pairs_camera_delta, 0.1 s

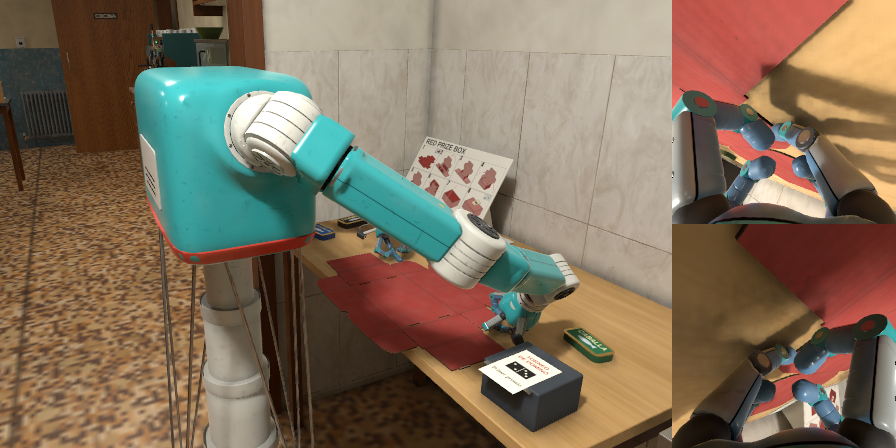R 354 226 1155, -24 59 77, -36 -79 49, 0, tips 0 6 120, 20 0 91, 0 19 91, -20 0 91. L 178 102 1506, 26 94 -23, -35 31 88, 0, tips 0 -7 119, 19 0 91, 0 -20 91, -19 0 91. Base. Camera 607, -1 -94 -34

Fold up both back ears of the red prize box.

R: position x=-1 y=+2 z=+2 rotation rx=-0.2 ry=+0.0 rz=+0.1 grip=+6 thumb thumb_x=+0 thumb_y=-6 thumb_z=+4 index index_x=+0 index_y=+0 index_z=+0 middle middle_x=+0 middle_y=+0 middle_z=+0 ring ring_x=+0 ring_y=+0 ring_z=+0 | L: position x=-1 y=+4 z=+0 rotation rx=+0.1 ry=-0.1 rz=+0.4 grip=+6 thumb thumb_x=+0 thumb_y=+6 thumb_z=+4 index index_x=+0 index_y=+0 index_z=+0 middle middle_x=+0 middle_y=+0 middle_z=+1 ring ring_x=+1 ring_y=+0 ring_z=+0 | base forward=+0 left=+0 turn_left=+0.0
